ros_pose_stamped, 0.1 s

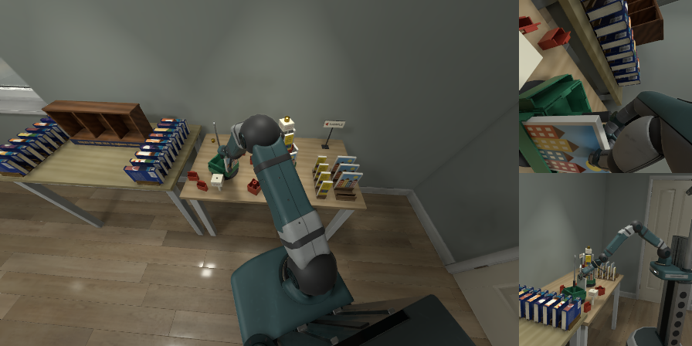R 741 81 175, 41 -37 -83, 74 67 7, 7, tips 15 35 125, 21 57 126, 5 58 126. Base. Head -19 50. Camera 13 148 873, 60 -21 -77, -32 -95 0
pose: {position: {x: 0.7405, y: 0.0814, z: 0.1746}, orientation: {x: 0.399, y: 0.871, z: -0.086, w: 0.275}}
gripper: {position: 0.0069}
thumb: {thumb_x: 0.0150, thumb_y: 0.0354, thumb_z: 0.1248}
index: {index_x: 0.0214, index_y: 0.0567, index_z: 0.1260}
middle: {middle_x: 0.0046, middle_y: 0.0579, middle_z: 0.1261}
base: {forward: 0.0000, left: 0.0000, turn_left: 0.000}
head: {pan: -0.327, tilt: 0.878}

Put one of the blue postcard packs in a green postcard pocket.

pose: {position: {x: 0.7404, y: 0.0808, z: 0.1744}, orientation: {x: 0.399, y: 0.871, z: -0.086, w: 0.274}}
gripper: {position: 0.0000}
thumb: {thumb_x: 0.0153, thumb_y: 0.0489, thumb_z: 0.1203}
index: {index_x: 0.0204, index_y: 0.0477, index_z: 0.1227}
middle: {middle_x: 0.0047, middle_y: 0.0538, middle_z: 0.1241}
base: {forward: -0.0001, left: 0.0000, turn_left: 0.000}
head: {pan: -0.328, tilt: 0.878}
